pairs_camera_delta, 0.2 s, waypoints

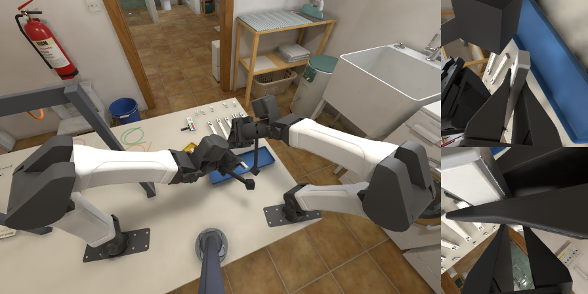R 28 3 640, -74 11 67, -67 5 -74, 17. L 74 50 616, 54 -16 83, -43 79 43, 9. Camera 638, 0 -61 -79

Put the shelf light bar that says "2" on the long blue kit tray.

R: position x=+0 y=-1 z=+1 rotation rx=+0.3 ry=+0.1 rz=+0.2 grip=-10 | L: position x=-2 y=+1 z=+2 rotation rx=+0.0 ry=-0.6 rz=+0.0 grip=+31
